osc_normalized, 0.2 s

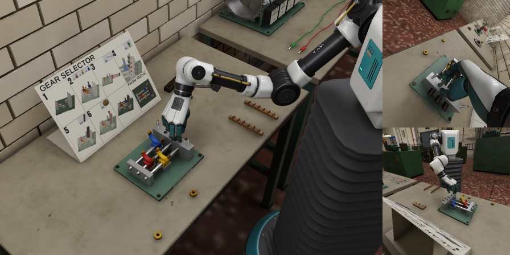R 567 -129 960, 0 0 -100, 50 87 0, 23, tips 15 28 125, 24 66 126, 7 66 126, -10 40 66, -21 39 59. Base. Camera 650 798 1954, -9 -69 -72, -99 12 1

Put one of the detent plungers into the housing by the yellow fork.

[-0.006, -0.002, -0.060, 0.000, 0.000, 0.000, 0.52, 0.000, 0.000, 0.000, 0.000, 0.000, 0.000, 0.000, 0.000, 0.000, 0.000, 0.000, 0.000, 0.000, 0.000, 0.000, 0.000, 0.000, 0.000]
